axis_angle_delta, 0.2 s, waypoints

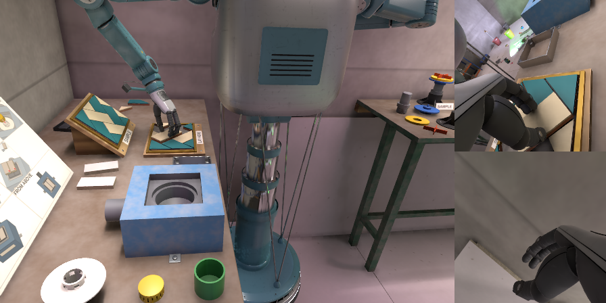R 369 -310 212, 0 0 -100, 100 -1 0, 32, tips 15 23 124, 24 70 125, 7 70 126. L 35 352 48, 1 0 -100, 70 72 1, 34, tips 15 -27 124, 23 -74 125, 7 -77 126. Base. Camera -956 294 490, 87 -14 -47, -14 -99 5

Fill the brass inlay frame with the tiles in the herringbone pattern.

right thumb: 0.0 0.0 0.0; index: 0.0 0.0 0.0; middle: 0.0 0.0 0.0
left position: -0.1 -0.1 -0.7; gripper: 1.9; thumb: 0.2 -1.3 -0.3; index: -0.1 0.5 -0.1; middle: -0.1 0.8 -0.2
base: 0.0 0.0 0.0
